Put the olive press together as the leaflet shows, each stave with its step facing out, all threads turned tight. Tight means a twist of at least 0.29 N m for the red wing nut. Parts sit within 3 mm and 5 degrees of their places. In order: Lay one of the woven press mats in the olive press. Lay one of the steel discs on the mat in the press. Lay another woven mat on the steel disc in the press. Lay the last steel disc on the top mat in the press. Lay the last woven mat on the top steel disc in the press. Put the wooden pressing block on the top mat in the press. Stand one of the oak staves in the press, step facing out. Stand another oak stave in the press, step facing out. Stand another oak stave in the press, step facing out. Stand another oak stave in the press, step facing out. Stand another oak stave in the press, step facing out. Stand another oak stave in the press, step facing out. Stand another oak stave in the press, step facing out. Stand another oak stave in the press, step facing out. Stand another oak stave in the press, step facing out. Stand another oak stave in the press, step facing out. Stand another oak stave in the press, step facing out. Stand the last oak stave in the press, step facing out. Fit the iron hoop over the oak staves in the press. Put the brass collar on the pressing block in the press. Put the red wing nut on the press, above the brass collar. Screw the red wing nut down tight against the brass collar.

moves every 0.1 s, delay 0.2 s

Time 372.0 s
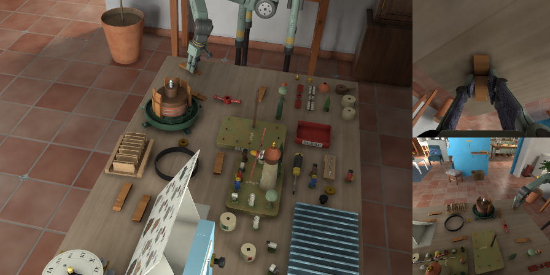C541 R487798728481597517434500425027e493724806

R499471500
R500475500
R500485500
hold
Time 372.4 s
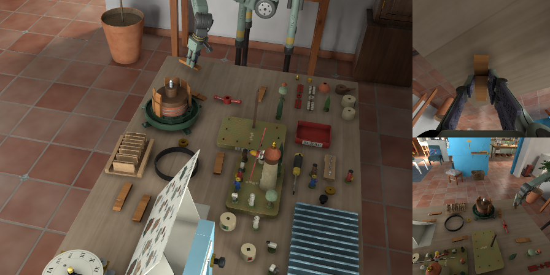C541 R487788728481597517434500425027e495719807

hold
hold
hold
hold
B500499501
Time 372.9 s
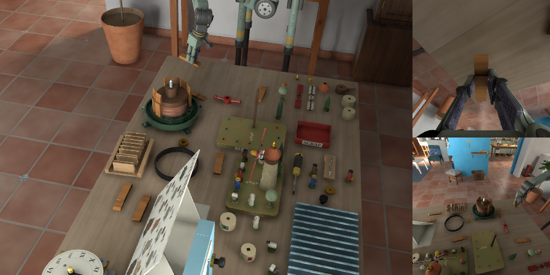C541 R487786728481597517434500425027e495718807

B500496502
B499493503
B499490504
B499488506
B499485507
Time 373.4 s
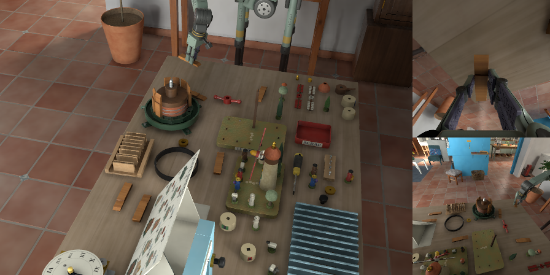C541 R486786728481597517435500424027e494718807

B498482509
B498480510
B498478511
B498476511
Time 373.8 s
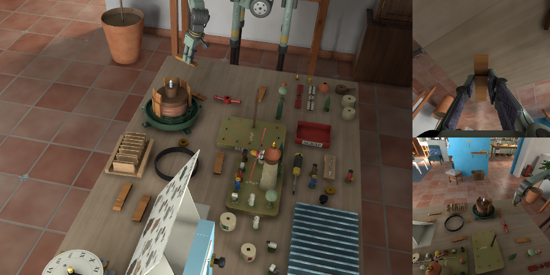C541 R482786728480597517437500423027e489718807

B498473513
B498470514
B498469515
B498467516
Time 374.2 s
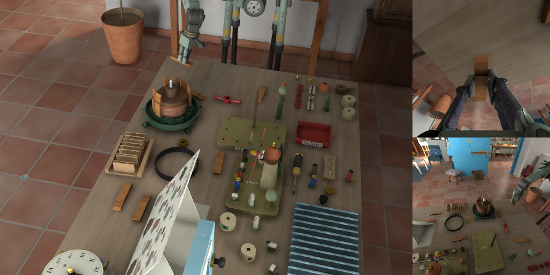C541 R476786727480597516440500420027e480718807

B497465517
B497463518
B497462518
B497460519
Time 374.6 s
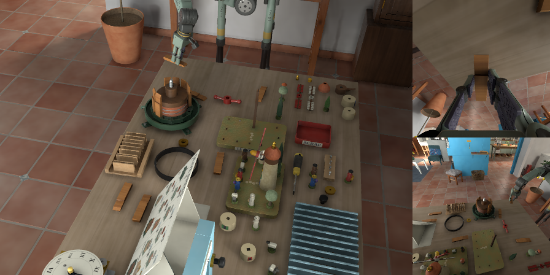C541 R468786726479597515444500417027e469718806

B497459520
B497457521
B497456521
B497457521
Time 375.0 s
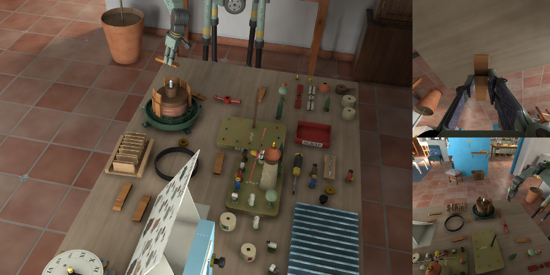C541 R459786724478597513449500414027e455718804

B497456522
B497454522
B497454522
B497455522
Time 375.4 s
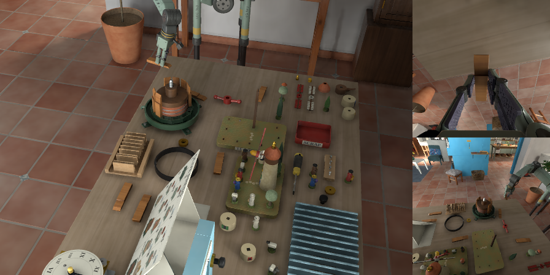C541 R449786721477597512454500411027e440718801

B497455522
B496454522
B496455521
B497455522
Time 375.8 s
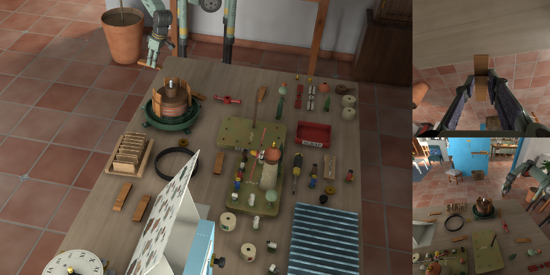C541 R439786718476597510460500408027e424718797

B497456522
B497456521
B497458520
B497459520
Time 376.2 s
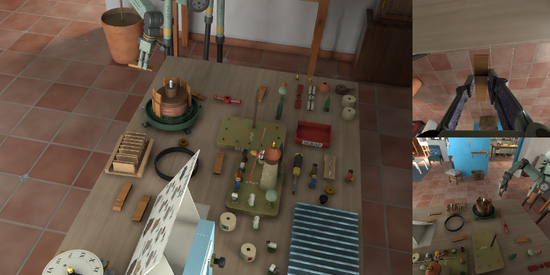C541 R428786714476597509467500406027e406718790

B497461519
B497461518
B497464517
B497465517
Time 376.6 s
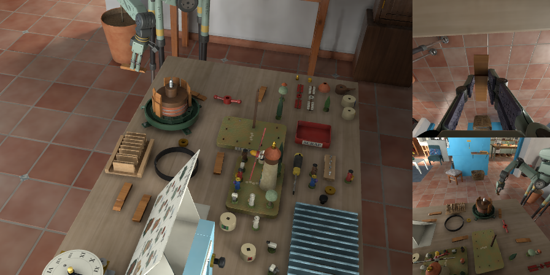C541 R419786709475597507473500404027e393718785

B498468516
B498469515
B498471514
B498474512
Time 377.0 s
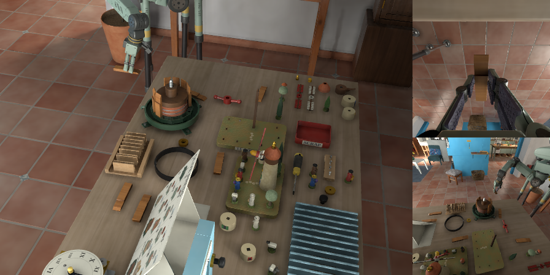C541 R413786706475597506477500403027e385718781

B498476512
B498478511
B498481509
B499484507
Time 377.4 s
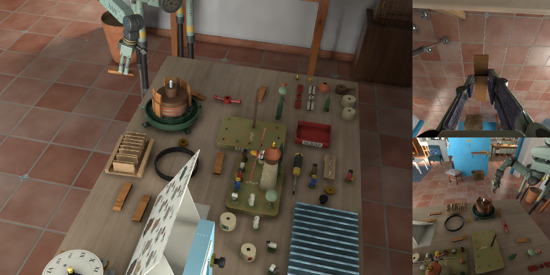C541 R408786702475597505481500402027e375718775

B499486507
B499488506
B499491504
B499494503
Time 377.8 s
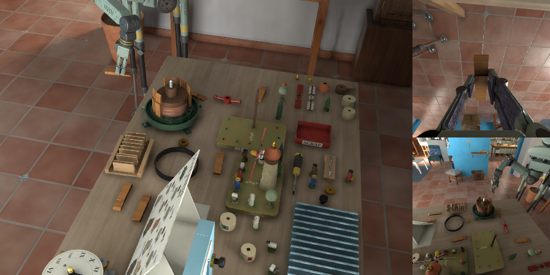C541 R405786701475597505483500401027e371718773

hold
hold
hold
R508501493497501493500
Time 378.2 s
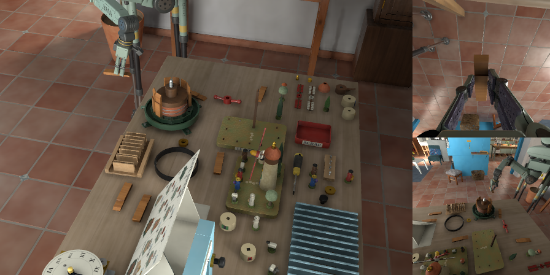C541 R404786700475597505484500401027e369718772

R516501486492502486500
R524499479488504479500
R532496473485506473500
R535493470483507469500
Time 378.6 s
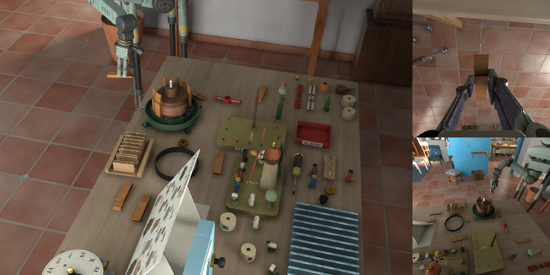C541 R411786695493600495480494402027e366724774

R535489471483508469500
R533484472482509468500
R531482472483510468500
R527480473484510468500
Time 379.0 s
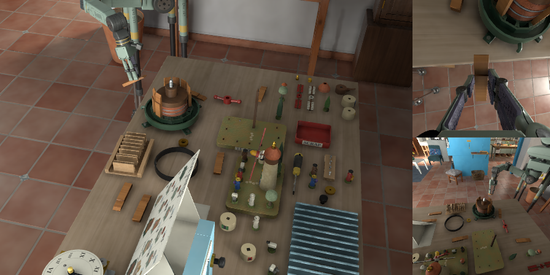C541 R424782684531591474466485407027e362738778

R525478472484511467500
R521477473485512467500
R518478474487512468500
R516484475490510473500
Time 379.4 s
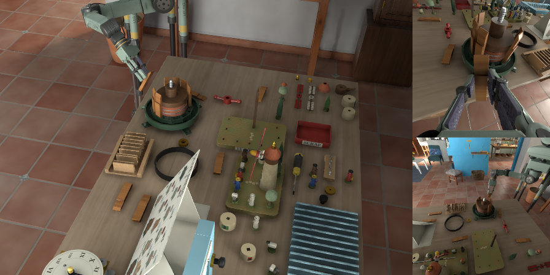C541 R436774672562559449445487418027e361760782

R515493478493508480500
R515503481496505488500
R513509486
R508508492
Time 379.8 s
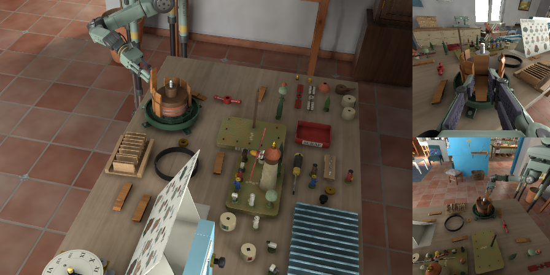C541 R443768662570528434432500427027e366779782

hold
hold
hold
R506501494
R510502489
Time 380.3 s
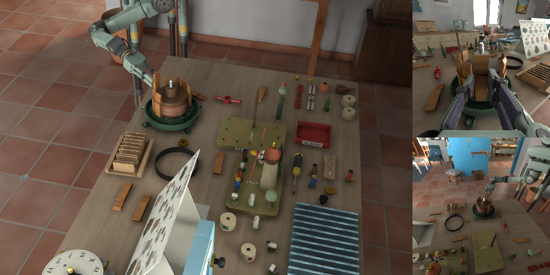C541 R446771660570526434431500427027e368782779

R508505492
R503507498
R500508500
R500510500
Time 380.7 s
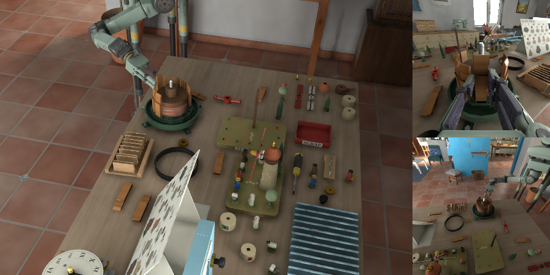C541 R449772657570526434431500427027e369782776

R500512500
R500512500
R500508500
hold
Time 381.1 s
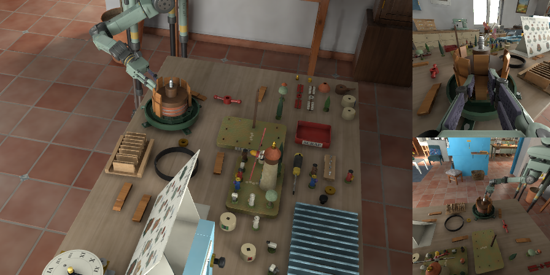C541 R449776657570526434431500427027e370784777

hold
hold
R500500500500500500510
R500500500500500500505
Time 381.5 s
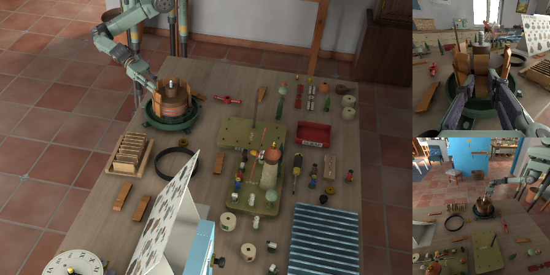C541 R449778656570526434431500427027e370786777

hold
hold
R498498502
R493496507
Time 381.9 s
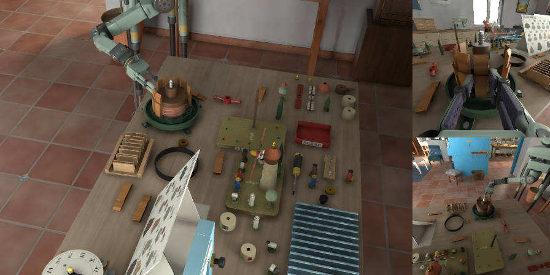C541 R449778657570526434431500427032e370786777

R488491513501500500500
R485484519502499501500
R491477525508494506504
R503472529518488513500
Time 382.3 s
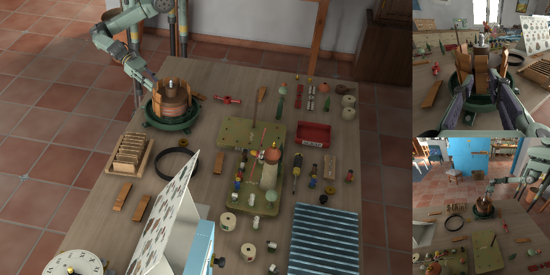C541 R445775660570527434431501427032e369785780

R520476529524487520500
R535486527526489525500
R545502522525492528500
R552514516523494529500
